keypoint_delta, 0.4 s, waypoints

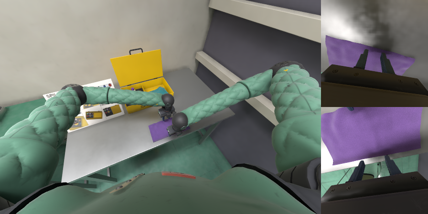R 94 702 312, -5 99 11, 93 0 37, 58. L 42 716 441, 0 100 -2, 92 1 40, 36. Base. Head -5 52. Camera 755, 0 79 61, 100 0 0

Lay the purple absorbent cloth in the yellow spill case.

R499500500 L500524495501500505500501505 B500500500
